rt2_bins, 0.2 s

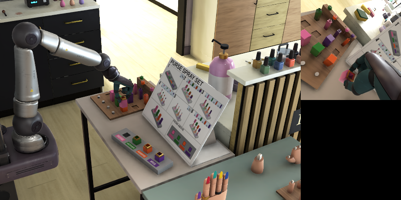R 506 83 117, -6 -11 -99, 99 14 -8, 12, tips 15 28 124, 15 64 125, 7 45 62, -10 43 56, -22 42 51. Base. Camera -84 -1344 1033, 39 76 -51, 89 -45 1

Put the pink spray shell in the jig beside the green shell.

0 116 94 126 125 131 134 255 128 128 128 128 128 128 128 128 128 128 128 128 128 128 128 128 128 128
